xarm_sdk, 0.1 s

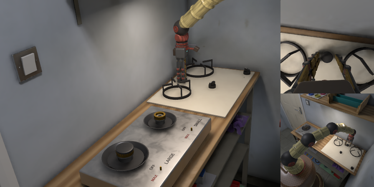R 755 -276 35, 0 1 -100, 18 -98 -1, 60. Base. Camera 86 1131 699, 51 -74 -43, -84 -53 -10
arm.set_servo_cartesian([755.0, -275.7, 35.2, -179.7, 0.0, 10.1])
arm.set_gripper_position(384)
base.move(0.0, 0.0, 0.0)

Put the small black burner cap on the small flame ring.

arm.set_servo_cartesian([754.6, -275.6, 35.7, -180.0, 0.1, 10.1])
